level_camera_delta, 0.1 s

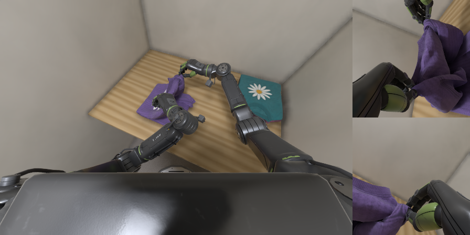R 35 461 546, -57 78 26, -66 -63 42, 0, tips 17 46 121, 21 60 126, 4 56 125, -13 51 122, -27 54 109. L -72 461 324, -54 80 25, 8 34 -94, 0, tips 18 -51 120, 20 -63 127, 3 -51 123, -13 -50 122, -28 -52 110. Base. Head 0 60. Camera 648, 0 87 50, 100 0 0

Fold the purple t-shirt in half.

R512512495501500501500t501515493i499483493m501495498r500500500l500500500 L512512495500500500500t503471480i499532486m501507496r500500500l500500500 B500500500 E499500
